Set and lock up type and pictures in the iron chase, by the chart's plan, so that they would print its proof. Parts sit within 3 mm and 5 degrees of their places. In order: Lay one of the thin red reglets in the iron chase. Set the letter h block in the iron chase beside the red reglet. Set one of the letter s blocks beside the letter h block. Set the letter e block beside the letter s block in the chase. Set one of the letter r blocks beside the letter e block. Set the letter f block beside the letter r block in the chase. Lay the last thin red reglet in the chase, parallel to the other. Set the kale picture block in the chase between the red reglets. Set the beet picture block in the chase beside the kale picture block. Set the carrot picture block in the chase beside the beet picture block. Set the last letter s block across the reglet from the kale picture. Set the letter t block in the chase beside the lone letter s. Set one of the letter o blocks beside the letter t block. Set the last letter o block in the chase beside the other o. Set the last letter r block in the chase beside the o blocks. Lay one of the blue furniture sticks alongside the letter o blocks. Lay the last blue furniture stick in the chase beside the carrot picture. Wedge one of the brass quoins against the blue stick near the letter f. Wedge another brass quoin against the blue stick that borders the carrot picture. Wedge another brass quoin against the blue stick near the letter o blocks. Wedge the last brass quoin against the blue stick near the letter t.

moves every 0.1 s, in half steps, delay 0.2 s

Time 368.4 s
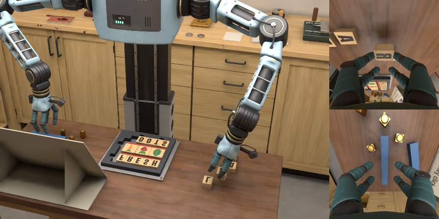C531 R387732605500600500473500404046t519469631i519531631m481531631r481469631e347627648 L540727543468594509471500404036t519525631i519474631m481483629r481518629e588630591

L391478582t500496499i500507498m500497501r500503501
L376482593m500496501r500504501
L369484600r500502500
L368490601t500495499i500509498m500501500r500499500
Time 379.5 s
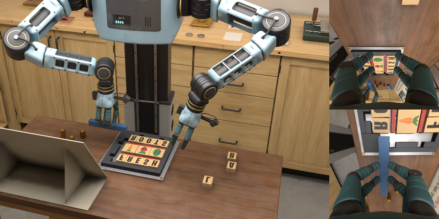C531 R456726601499600501473500404015t519484630i519515631m481515630r481484630e383652600 L513716561470595508473499404046t519531631i519469631m481469631r481531631e589628591

R633520496
R615518497
R588516498
R561512498
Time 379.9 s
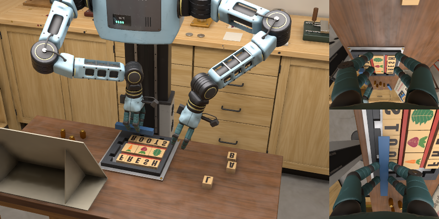C531 R480730600499600501473501404015t519484630i519515631m481515630r481484630e405659595 L514716561469595508473499404046t519531631i519469631m481469631r481531631e589628591

R533506500
hold
hold
hold
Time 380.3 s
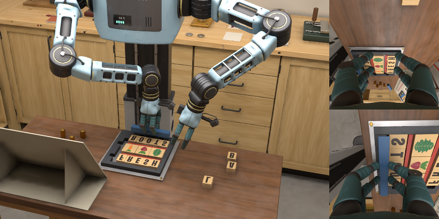C531 R488731600500600501473500404015t519484630i519515631m481515630r481484630e413660595 L514716561469595508473499404046t519531631i519469631m481469631r481531631e589628591

hold
R499500501
hold
R497504503
R496514504500500497500
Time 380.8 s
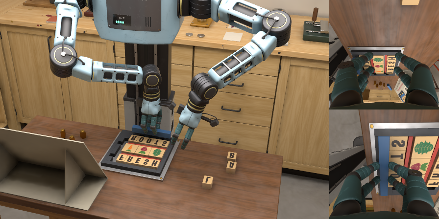C531 R488731600500600500473500404015t519484630i519515631m481515630r481484630e413660595 L514716561469595508473499404046t519531631i519469631m481469631r481531631e589628591

R494520505
R496520504
R496512498
R496506493500498500500
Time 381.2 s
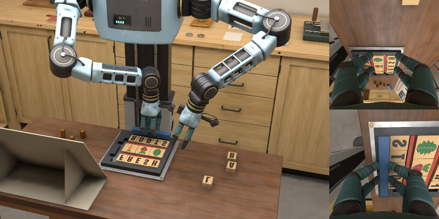C531 R487735600501600501473501404015t519484630i519515631m481515630r481484630e412661596 L513716561469595508473499404046t519531631i519469631m481469631r481531631e589628591

R493502487
R493500484
R492498483
R492498483
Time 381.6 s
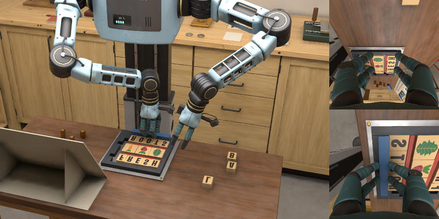C531 R487735598501600501474501403015t519484630i519515631m481515630r481484630e412661596 L514716561469595508473499404046t519531631i519469631m481469631r481531631e589628591

R495500486500500503500
R497502491500500506500
R501502499501500507500
R501502501501500507500
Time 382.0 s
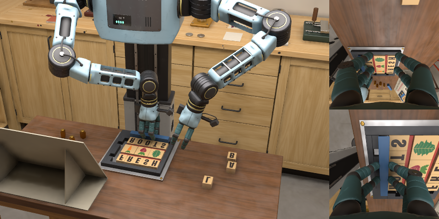C531 R486735595499600501474501403015t519484630i519515631m481515630r481484630e412660595 L513716561469595508473499404046t519531631i519469631m481469631r481531631e589628591

R503502503
R503502503
hold
R500502503499500496500
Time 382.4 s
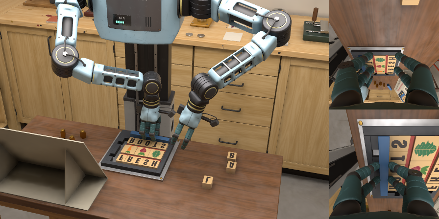C531 R487736595496600502474501403015t519484630i519515631m481515630r481484630e415660595 L514716561469595508473499404046t519531631i519469631m481469631r481531631e589628591

R498502504499500493500t500509497i500485494
R496504504497500491500
hold
hold
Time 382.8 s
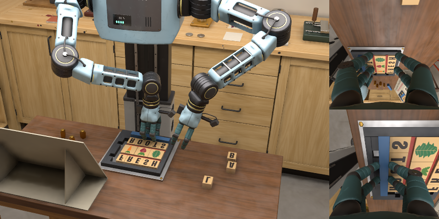C531 R487736596499600501474501403015t519484630i519515631m481515630r481484630e413660596 L513716561469595508473499404046t519531631i519469631m481469631r481531631e589628591

hold
Rt500507498i500489496m500491497r500510496
Rt500502499i500496499m500497499r500503499
Rt500499500i500501500m500501500r500499500
Rt500497500i500503500m500503500r500497500
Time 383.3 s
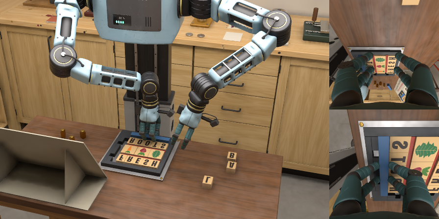C531 R487736596501600500474501403016t519483631i519516631m481516631r481483631e412660596 L514716561469595508473499404046t519531631i519469631m481469631r481531631e589628591

Rt500497500i500504500m500504500r500497500
Rm500503500
Ri500503500r500499500
Ri500503500m500502500
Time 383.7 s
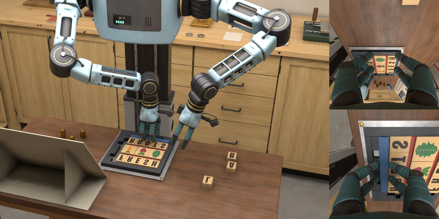C531 R487736596501600500474501403022t519480631i519518631m481519631r481480631e413660596 L514716561469595508473499404046t519531631i519469631m481469631r481531631e589628591

hold
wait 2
R499490501
R496478501500502500500i500501501
R484470501500512500500
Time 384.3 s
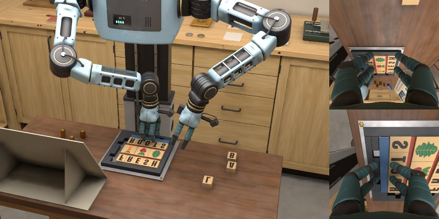C531 R487736596501600500474501403024t519480631i519520631m481520630r481480631e412660596 L514716561469595508473499404046t519531631i519469631m481469631r481531631e589628591

R467468500500524500500t500499500i500501500r500499500
R442472496500542500500e436500510
R417478493500560500500m500501500
R390482490500580500500t500499500r500499500
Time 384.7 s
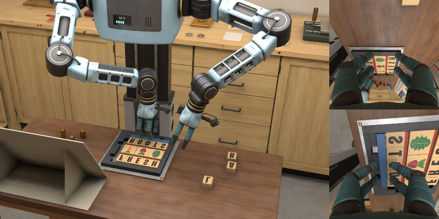C531 R482731595501600500463501407026t519479631i519521631m481520630r481480631e407659595 L514716561469595508473499404046t519531631i519469631m481469631r481531631e589628591

R370482487499596501500
R359484489499606501500
R355486488499610501500
R355488488500610500500
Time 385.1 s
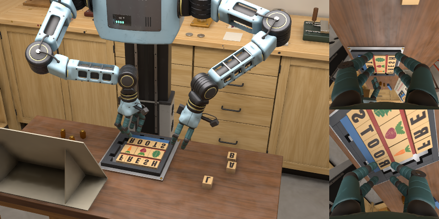C531 R460728592501600500417501444027t519479631i519522631m481521631r481479631e387659602 L513716561469595508473499404046t519531631i519469631m481469631r481531631e589628591

R353490486501610501500
R353494486501610501500
R352498488500610503500
R355502488500608503500
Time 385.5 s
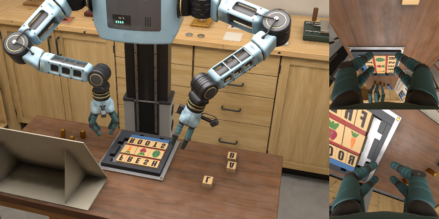C531 R436726589501600500400501504027t519478631i519522631m481521631r481479631e368654616 L513716561469595508473499404046t519531631i519469631m481469631r481531631e589628591

R355506488500608503500
R355510488500608503500
R355512488500608503500
R356514486499608501500
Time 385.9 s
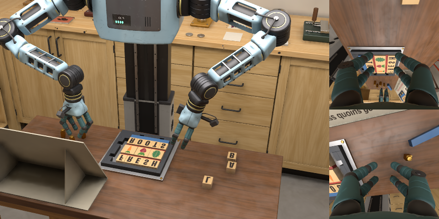C531 R414727587500600500418501557027t519478631i519522631m481521631r481479631e356647631 L513716561469595508473499404046t519531631i519469631m481469631r481531631e589628591

R359516486500606500500
R370516490500598500500
R387516490499584501500
R414512493500564503500
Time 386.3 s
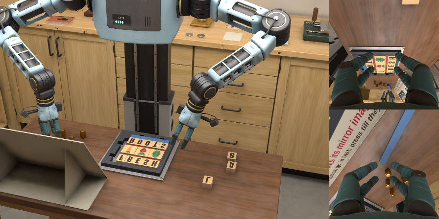C531 R391730584500600500466500594027t519478631i519522631m481521631r481479631e351640640 L513716561469595508473499404046t519531631i519469631m481469631r481531631e589628591

R438508495500546503500
R465504497499528501500
hold
hold
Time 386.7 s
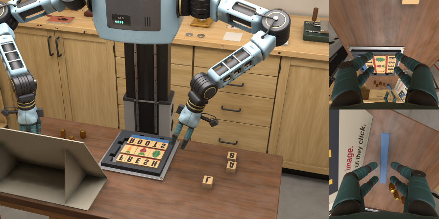C531 R378732583500600500497500600027t519478631i519522631m481521631r481479631e350638643 L513716561470595508473499404046t519531631i519469631m481469631r481531631e589628591

R500498503
hold
hold
R501516501
R504532502501498499500
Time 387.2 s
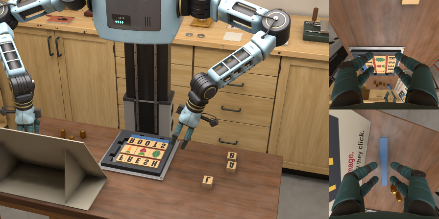C531 R378732583499600499499501600027t519478631i519522631m481521631r481479631e350638643 L513716561470595508473499404046t519531631i519469631m481469631r481531631e589628591

R504544502
R503542503
R501534501
R501526501
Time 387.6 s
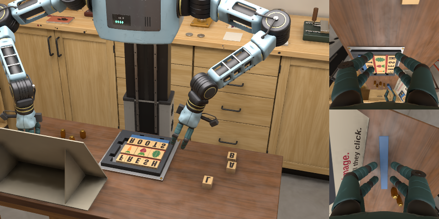C531 R378738583500600501498499600027t519478631i519522631m481521631r481479631e351641641 L513716561470595508473499404046t519531631i519469631m481469631r481531631e589628591

hold
hold
hold
R500500503
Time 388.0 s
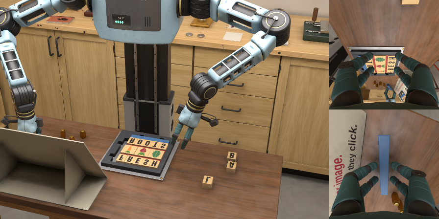C531 R378741583500600500498500600027t519478631i519522631m481521631r481479631e352643641 L513716561470595508473499404046t519531631i519469631m481469631r481531631e589628591

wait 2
Rt500504500i500496500m500496500r500504500
hold
Rt500504500i500496500r500504500
Rt500504500i500496500m500496500r500504500
Rt500504500i500496500r500504500
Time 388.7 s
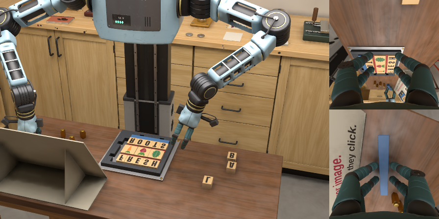C531 R378742583500600500498500600020t519482631i519518631m481518631r481482631e352643641 L513716561470595508473499404046t519531631i519469631m481469631r481531631e589628591

Rt500499500i500499500m500499500r500499500
Rt500503498i500495498m500496498r500505498
Rt500507497i500489496m500490496r500510496
Rt500510496i500486494m500486494r500515494
Rt500509497m500487495r500514495
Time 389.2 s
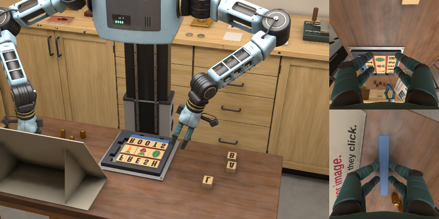C531 R378742583500600500498500600016t519484630i519516631m481516630r481484630e352643641 L513716561470595508473499404046t519531631i519469631m481469631r481531631e589628591

Ri500487495
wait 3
R501484501
R501458501
R508436500500496500500
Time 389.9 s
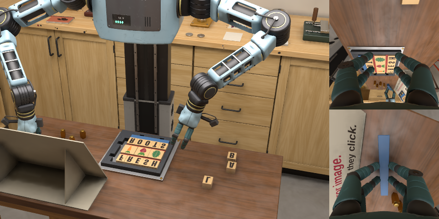C531 R378740583500600500498500600015t519485630i519516630m481516630r481485630e352643641 L513716561470595508473499404046t519531631i519469631m481469631r481531631e589628591

R524424502500490500500
R550432500500478500500
R575450498500466500500
R606468497501452499500e511520462
